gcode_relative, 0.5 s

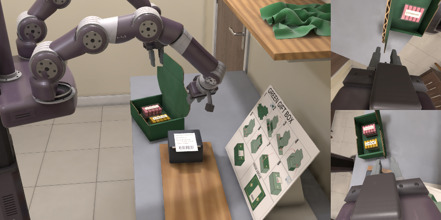R 558 -188 1056, 2 66 -75, 100 -2 0, 28. L 556 159 1074, 8 -1 -100, -100 1 -8, 31. Base. Camera -74 -1398 1768, 34 80 -49, 92 -40 -2

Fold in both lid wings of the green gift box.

T1 G91 G1 X-2.4 Y34.6 Z-32.1 A-0.1 B-0.2 C-2.1 S0.0
T2 G91 G1 X4.6 Y2.8 Z-37.0 A0.0 B5.4 C-0.8 S0.0
